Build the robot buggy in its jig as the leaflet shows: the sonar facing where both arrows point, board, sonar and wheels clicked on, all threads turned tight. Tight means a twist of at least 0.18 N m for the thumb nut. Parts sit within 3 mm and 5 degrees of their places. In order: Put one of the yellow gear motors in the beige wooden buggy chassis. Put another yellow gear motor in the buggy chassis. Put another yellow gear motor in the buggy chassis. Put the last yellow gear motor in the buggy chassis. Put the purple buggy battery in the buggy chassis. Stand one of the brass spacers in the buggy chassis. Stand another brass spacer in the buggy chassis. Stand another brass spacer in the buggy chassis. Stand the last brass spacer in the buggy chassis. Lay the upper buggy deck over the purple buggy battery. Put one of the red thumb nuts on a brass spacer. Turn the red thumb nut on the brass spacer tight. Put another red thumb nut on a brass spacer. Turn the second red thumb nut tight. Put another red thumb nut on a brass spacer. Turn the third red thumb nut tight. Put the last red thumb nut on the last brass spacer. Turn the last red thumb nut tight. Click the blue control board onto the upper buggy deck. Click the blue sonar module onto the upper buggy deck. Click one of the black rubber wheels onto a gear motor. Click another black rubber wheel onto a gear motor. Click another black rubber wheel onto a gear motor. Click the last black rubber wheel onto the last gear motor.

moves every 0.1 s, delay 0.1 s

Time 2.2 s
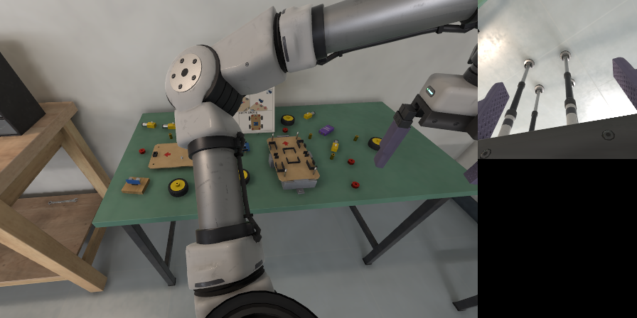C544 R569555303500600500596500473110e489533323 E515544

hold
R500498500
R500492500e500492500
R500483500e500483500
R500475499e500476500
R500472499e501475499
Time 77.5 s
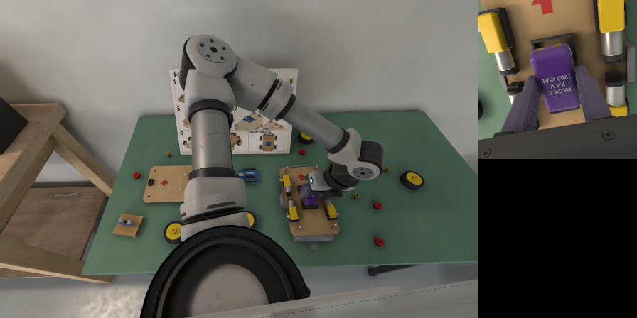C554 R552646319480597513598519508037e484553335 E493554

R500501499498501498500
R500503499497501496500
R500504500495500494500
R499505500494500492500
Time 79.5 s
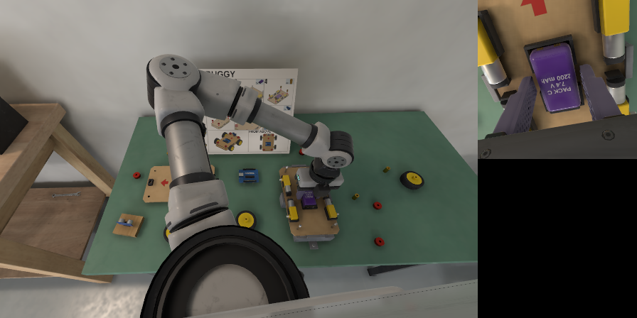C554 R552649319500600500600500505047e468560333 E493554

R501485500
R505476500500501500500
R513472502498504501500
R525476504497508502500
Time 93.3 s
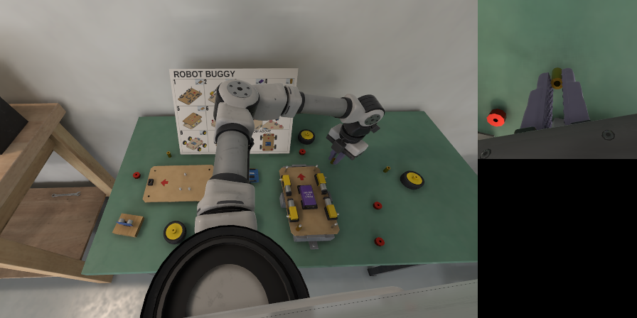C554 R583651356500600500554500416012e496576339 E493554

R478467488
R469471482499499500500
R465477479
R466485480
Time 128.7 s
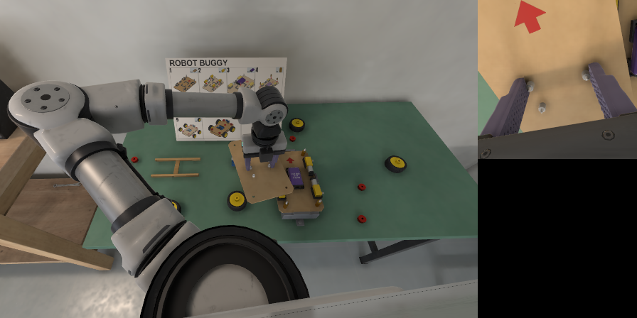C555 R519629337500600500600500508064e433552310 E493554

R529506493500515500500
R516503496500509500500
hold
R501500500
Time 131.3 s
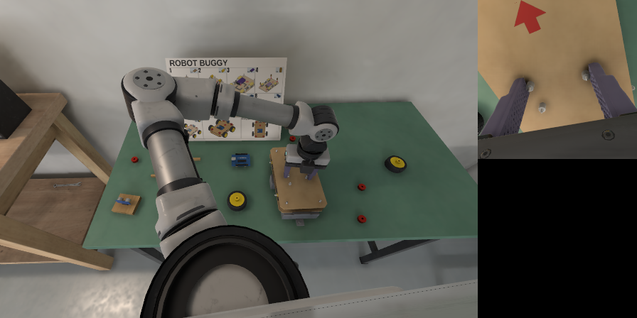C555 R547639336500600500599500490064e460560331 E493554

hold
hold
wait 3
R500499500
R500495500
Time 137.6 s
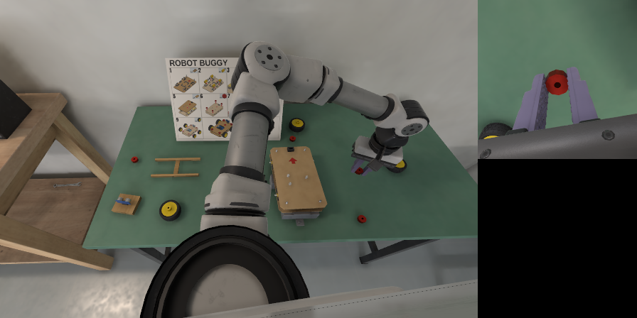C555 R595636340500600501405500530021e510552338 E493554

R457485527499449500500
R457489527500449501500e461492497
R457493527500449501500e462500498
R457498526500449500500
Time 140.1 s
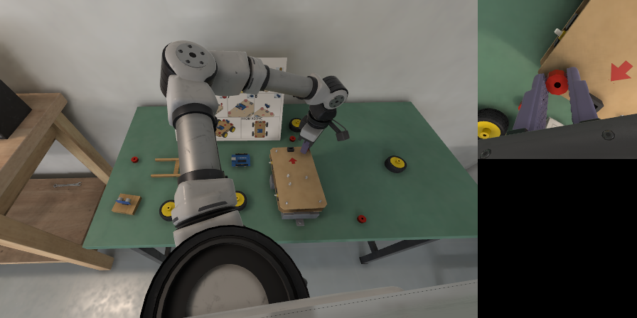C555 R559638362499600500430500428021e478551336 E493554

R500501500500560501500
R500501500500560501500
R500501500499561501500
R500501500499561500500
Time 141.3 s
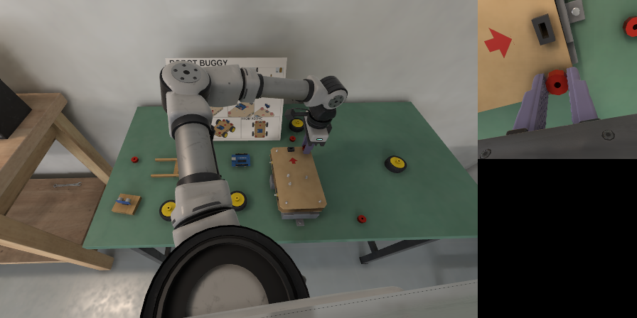C555 R559638362500600500513500599021e475560337 E493554

R500501499499560501500
R500501500499561501500
R500501500499561501500
R500501500499561500500
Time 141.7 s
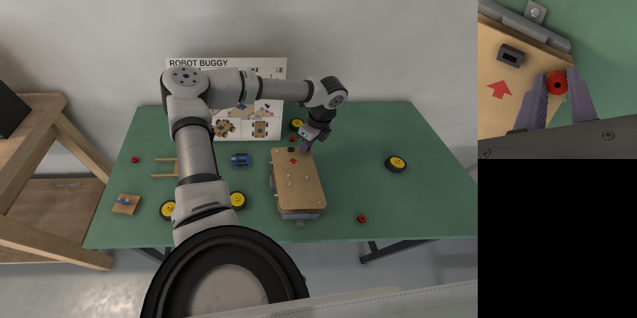C555 R559638362500600500582500557021e474562337 E493554

R499501500499561500500
R499501500499561501500
R499501500500560501500
R500501500500560501500
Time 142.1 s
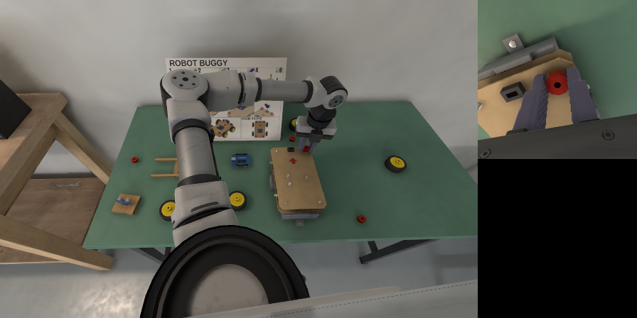C555 R559638362500600500597500478021e474564337 E493554

R500501500500560501500
R500501500500557501500
R499501500500538501500
hold
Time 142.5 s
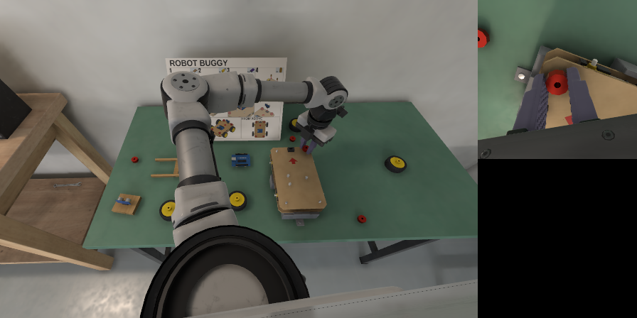C555 R559638362500600500553500415021e474565337 E493554

R499501500500503501500
hold
hold
R500501500500499501510
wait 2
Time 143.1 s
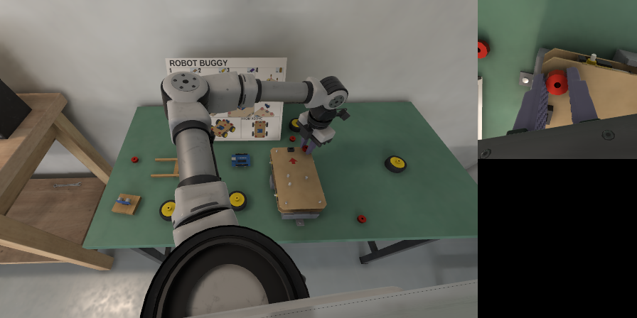C555 R559638362499600500547500412021e474565337 E493554

R499501500500500500500
hold
hold
R501500500500488500500
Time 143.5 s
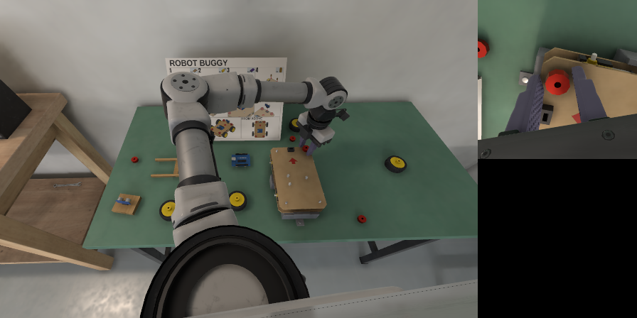C555 R559638362499600500547500412031e474565337 E493554

R501500500500466500500
R500500500500448500500
R500499500501441500500
R500500500501441500500
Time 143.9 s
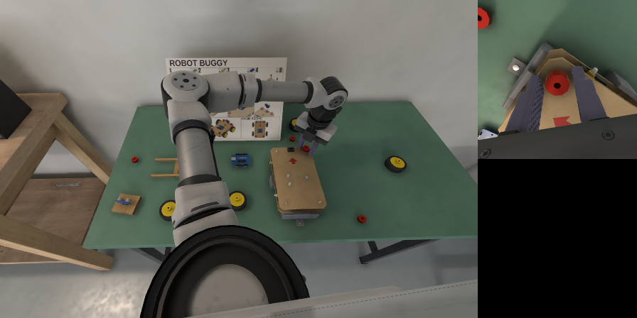C555 R559638362499600500583500445031e474565337 E493554

R500500500500441500500
R500500500500441499500
R500500500500441499500
R500500500501441500500e500500500
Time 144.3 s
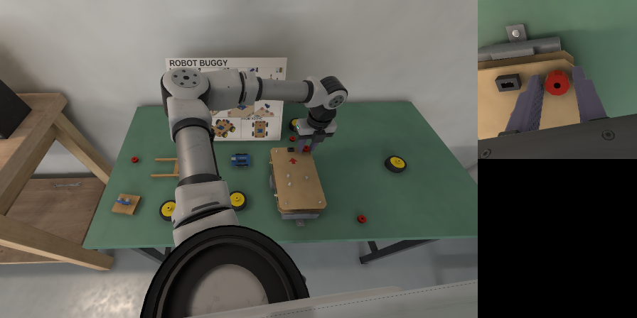C555 R559638362500600500597500522031e474563337 E493554

R500500500500440500500
R500500500500441500500
R500500500501441500500
R500499500501441500500
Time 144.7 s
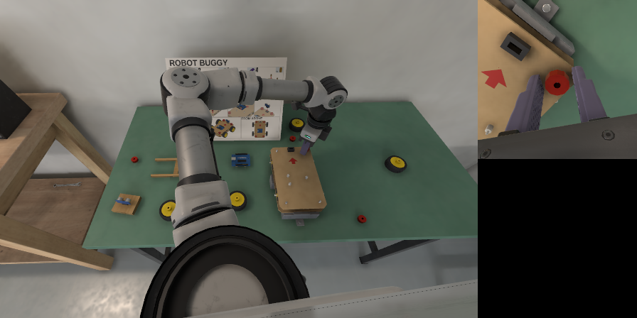C555 R559638362499600499550501586031e474562337 E493554

R500499500501441499500
R500500501500441499500
R500500500500440500500
R500500500500440500500
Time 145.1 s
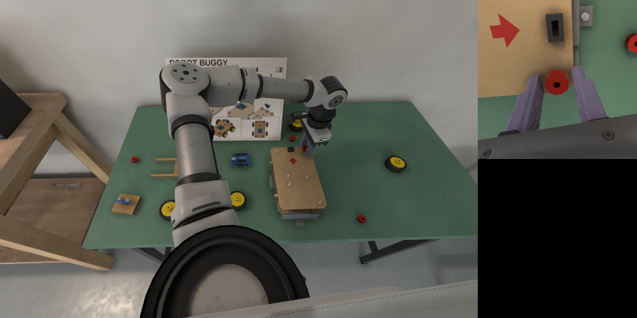C555 R559638362500600500472500596031e475560337 E493554

R500500500501441500500
R500500500501441500500
R500500500501441500500
R500500500501441500500
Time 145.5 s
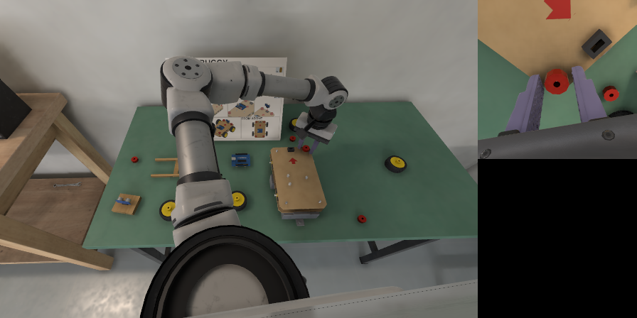C555 R559638362499600500411499545031e476557337 E493554

R500499500501441499500
R500499500500441499500
R499500500500440499500
R500500500500440500500
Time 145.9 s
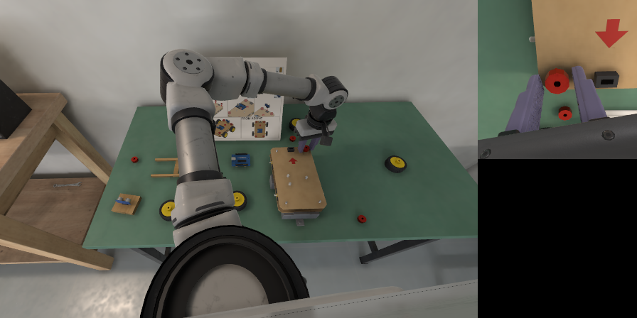C555 R559638362499600500406500466031e476554336 E493554

R500500500501441500500
R500499500501441500500
R500500500500441500500
R500500500500453500500
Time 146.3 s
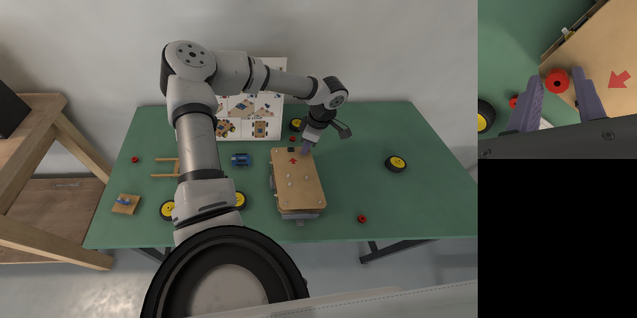C555 R559637362499600501461500408031e478550336 E493554

R500500501500475500500
hold
hold
R500500499500500500500
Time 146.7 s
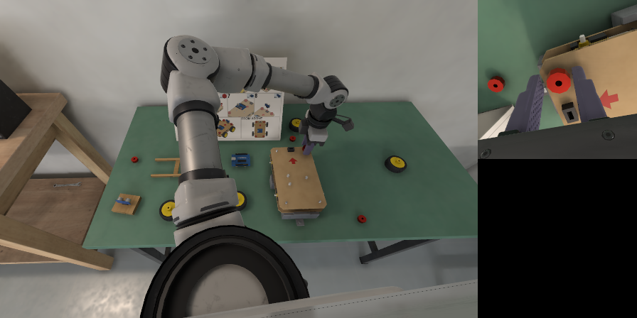C555 R559637362499600500492500400031e479548336 E493554

hold
R500500500
R500500501500500500482
hold
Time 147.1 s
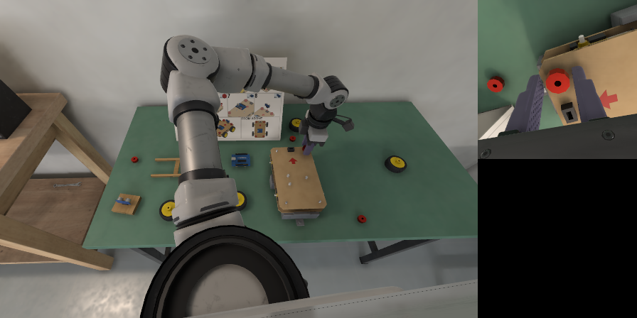C555 R559637362499600500492500400031e479548336 E493554

hold
hold
hold
hold
R500500500500504500500
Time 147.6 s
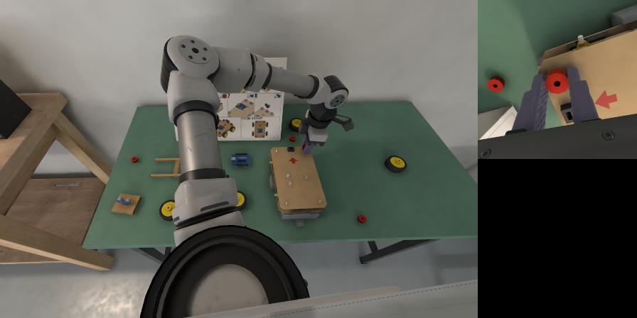C555 R559637362499600500492500400023e479548336 E493554

R500500500500523500500
R500500500500544500500
R500500499499556500500
R500500499499559500500
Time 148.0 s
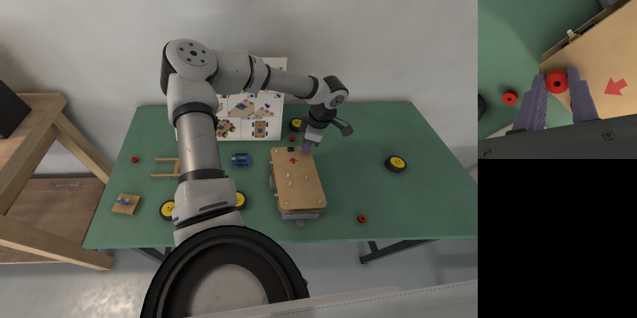C555 R559637362499600500455500411023e478550336 E493554

R500500499499560500500
R500501500499560500500
R500501500499559501500
R500501500499559501500
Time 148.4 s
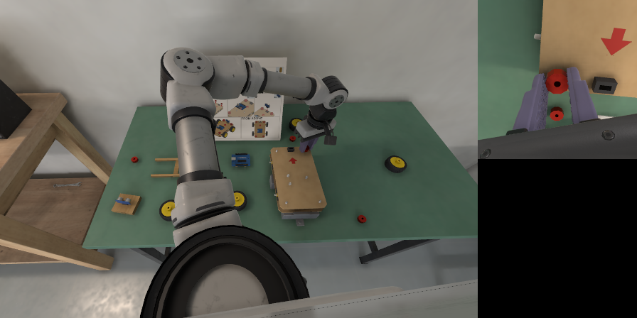C555 R559637362499600500404500472021e477553336 E493554

R500501500499559501500
R500501500499560500500
R500501500499560500500
R500501500499560501500
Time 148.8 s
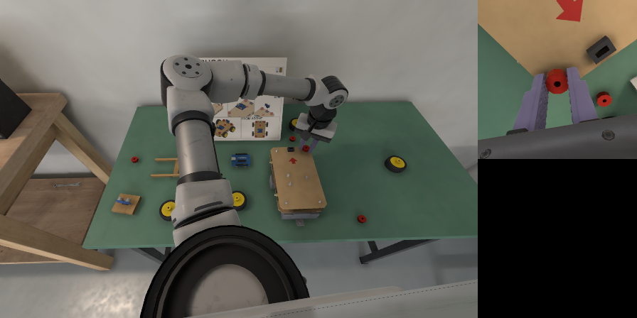C555 R559638362499600500414500551021e476557337 E493554

R500501500499559501500
R500501500499559501500
R500501500499559500500
R500501500499560500500
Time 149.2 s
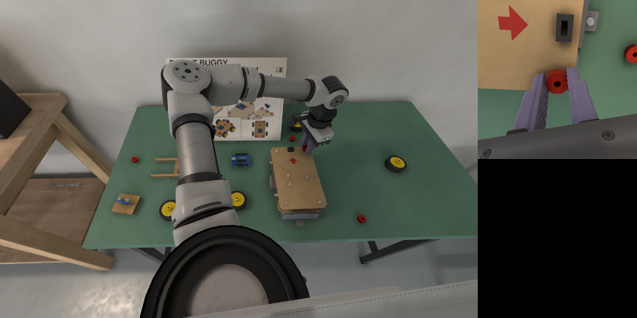C555 R559638362499600500478500598021e475559337 E493554

R500501500499560500500
R500501500499559501500
R500501500499559501500
R500501500499560501500
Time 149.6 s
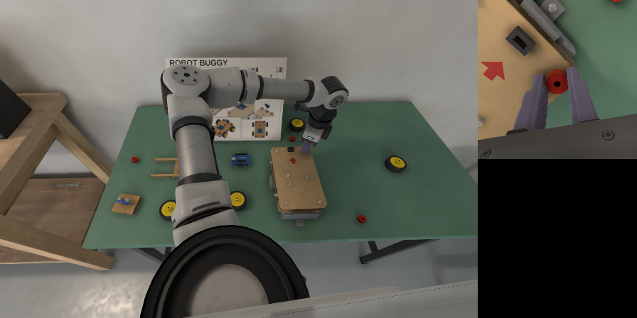C555 R559638362499600500556500583021e475561337 E493554

R500501500499560500500
R500501500498559501500
R500501500499559501500
R500501500499560501500
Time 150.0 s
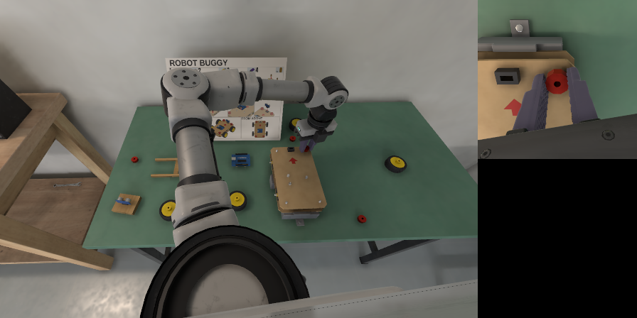C555 R559638362499600500599501516021e474563337 E493554

R500501500499560501500
R500501500499559501500
R500501500499559501500
R500501500499556500500
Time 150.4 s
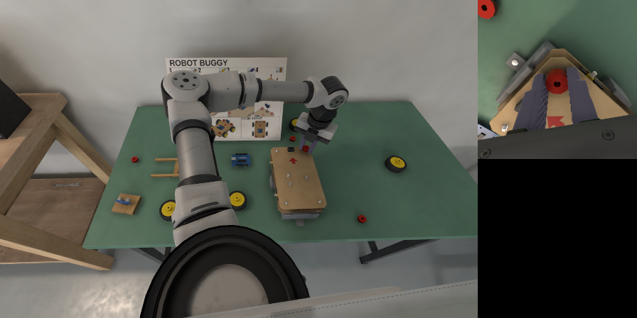C555 R559638362499600500579501439021e474565337 E493554

R500501500499537500500
R500501500500516500500
hold
hold
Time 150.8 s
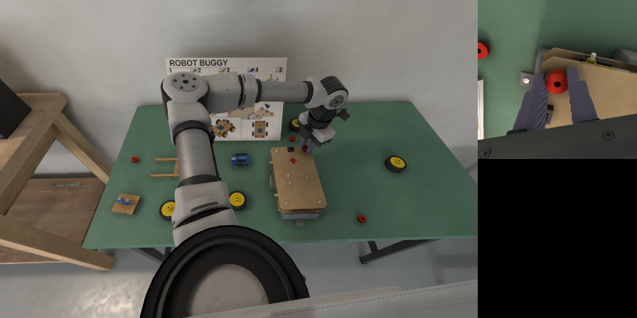C555 R559638362499600500546500411021e474565337 E493554

R500501500500500500510
hold
hold
hold
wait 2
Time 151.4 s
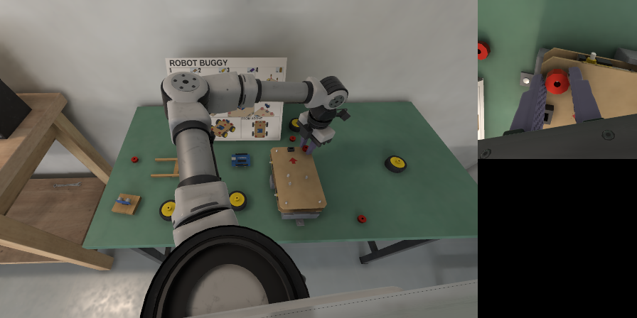C555 R559638362499600500545500411031e474565337 E493554

R500500500500496500500
R500500500500477500500
R500500500501456500500
R500500500501443500500
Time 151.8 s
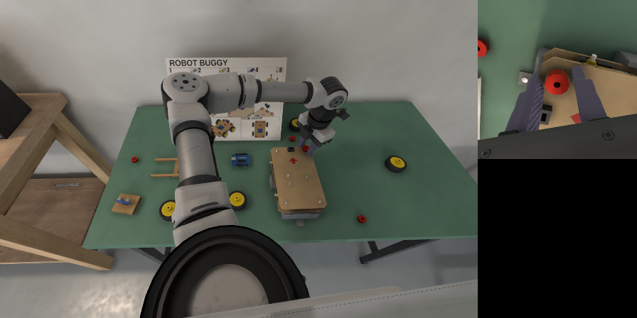C555 R559638362499600500555500416031e474565337 E493554

R500500500501441500500
R500500500500440500500
R500500500500440500500
R500500499501440500500
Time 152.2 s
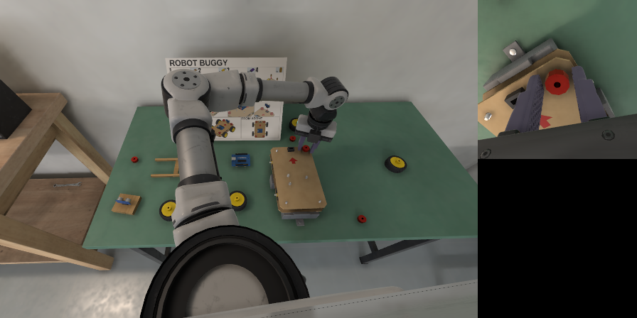C555 R559638362499600500598501481031e474564337 E493554

R500500499501441500500
R500500499501441499500e500500500
R500499501501441499500
R500500500501441500500
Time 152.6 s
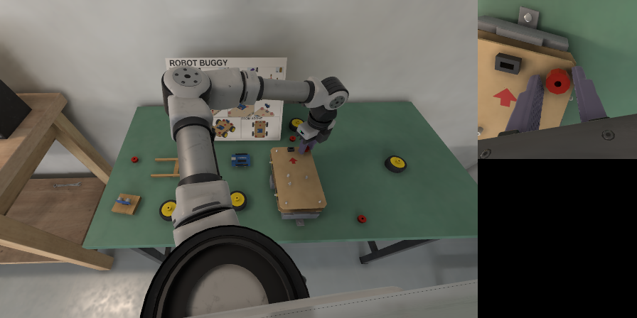C555 R559638362499600500581501558031e475562337 E493554

R500500500500440500500
R500500500500440500500
R499499500501440500500
R500500500501441500500
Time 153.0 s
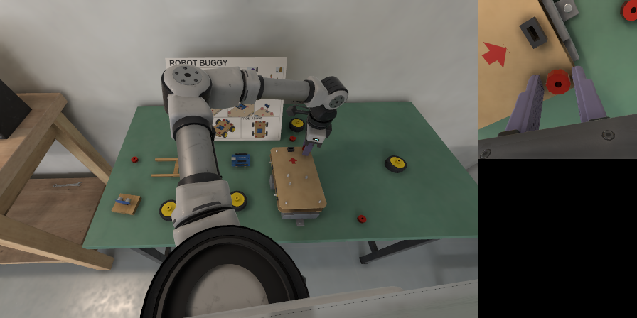C555 R559638362499600499512501599031e475561337 E493554

R500500499501441500500
R500500500501441499500
R500500500501441500500
R500500500501440500500
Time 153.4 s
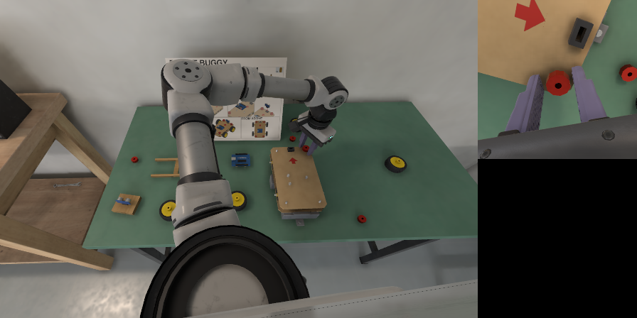C555 R559638362499600500436500577031e475559337 E493554

R500500500501440500500
R500500500501441500500
R500500500501441500500
R500500500501440499500
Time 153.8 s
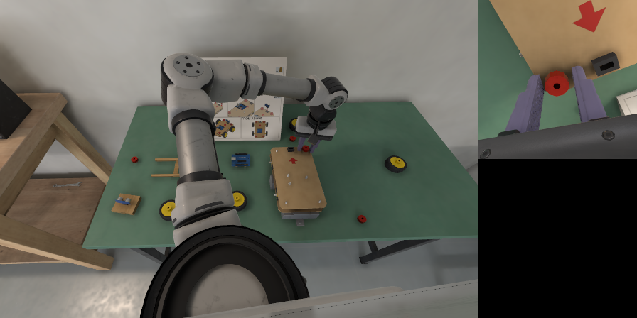C555 R559638362499600500400499506031e476556337 E493554

R499500500501440499500
R499499500501441500500
R500500500500441500500
R500500500500440500500
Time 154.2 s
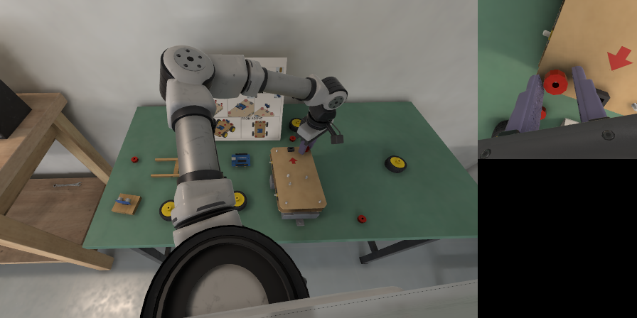C555 R559638362499600500427500431031e477552336 E493554

R500500501501444500500
R500499500501463500500
R500500500
hold
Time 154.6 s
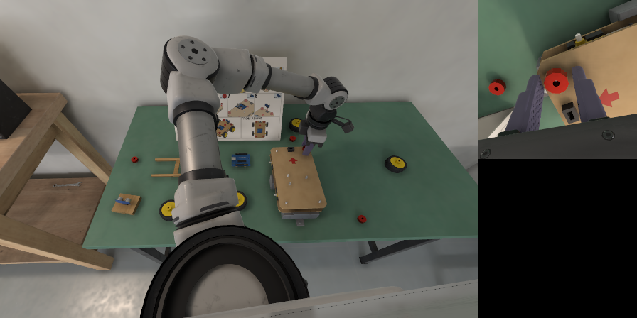C555 R559638362499600500490500400031e479548335 E493554

hold
R500500500500500500482
hold
hold
hold
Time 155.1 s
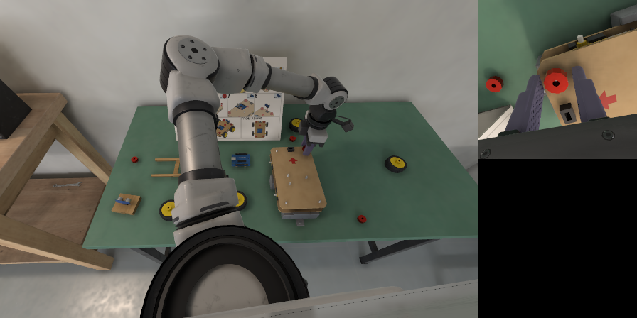C555 R559638362499600500493500400031e479548335 E493554

hold
hold
R500500500500513500500
R500500499499534500500
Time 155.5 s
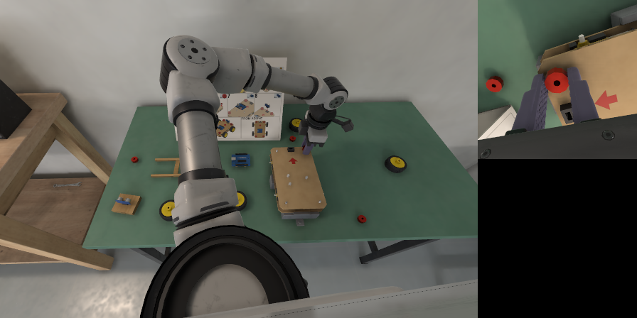C555 R559638362499600500492500400023e479548335 E493554

R500500499499552500500
R500500499499559501500
R500500499499560501500
R500500499499559501500
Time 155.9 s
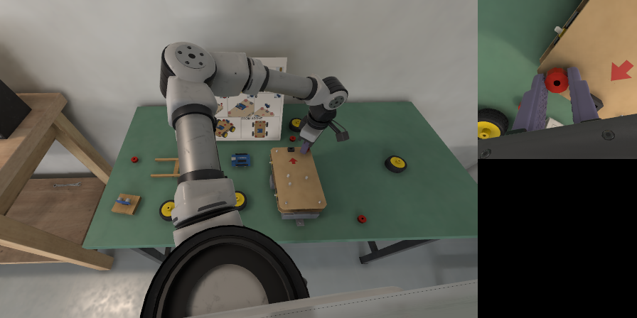C555 R559638362499600501430500428023e478551336 E493554

R499500498499560501500
R499500498499560501500
R499501498498560501500
R500500500498559501500
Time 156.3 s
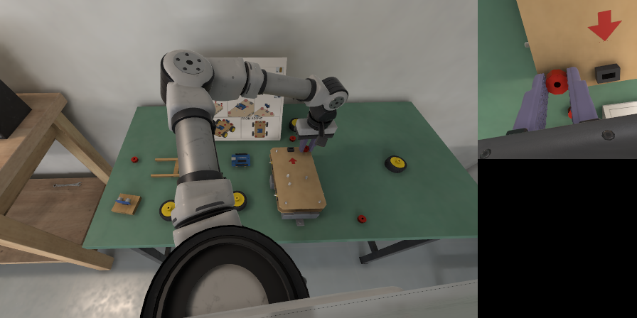C555 R559638362499600501400499502021e476554336 E493554

R499501499499560501500
R500501499499560501500
R500501499499560501500
R500501499499559501500
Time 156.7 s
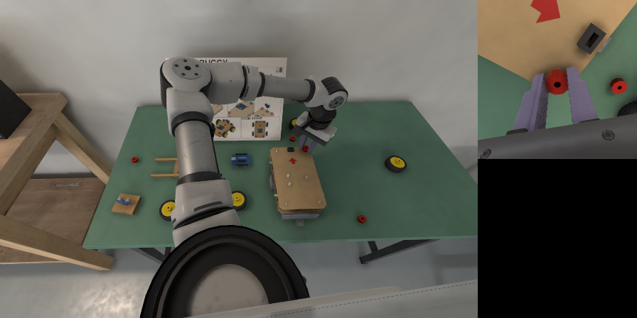C555 R559638362499600500433499575021e475557337 E493554

R500501499499559501500
R500501499499560501500
R500501499499560501500
R500501499499560501500
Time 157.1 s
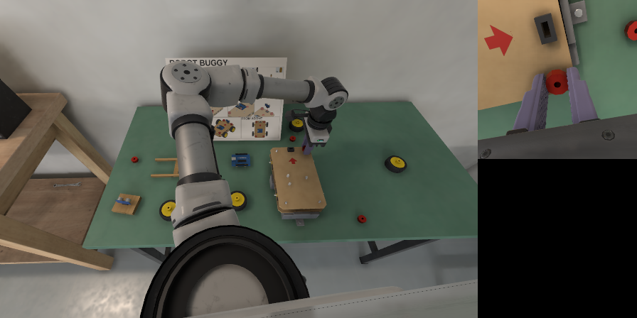C555 R559638362499600501509499600021e475560337 E493554

R500501499499559501500
R500501499499560501500
R500501499499560501500
R500501499498560501500
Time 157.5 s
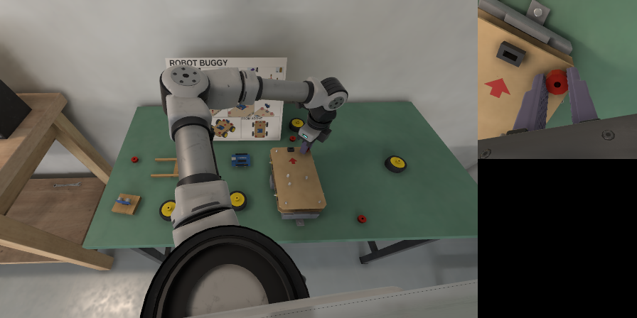C555 R559638362499600501579500561021e474562337 E493554

R500501499498559501500
R500501499499559501500
R500501499499560501500
R500501499499560501500
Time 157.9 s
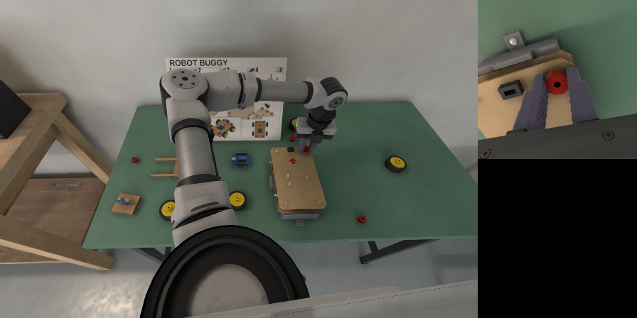C555 R559638362500600501599500484021e474563337 E493554

R500501499499560501500
R500501499499559501500
R500501499499547501500
R500501499500526501500
